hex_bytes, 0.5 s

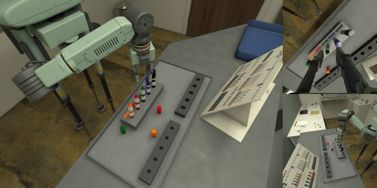R -20 513 499, 0 100 0, 97 0 26, 34. Base. Camera 707, -4 78 62, 100 5 0

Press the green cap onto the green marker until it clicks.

5A15978437ED80DC68B6B800800800
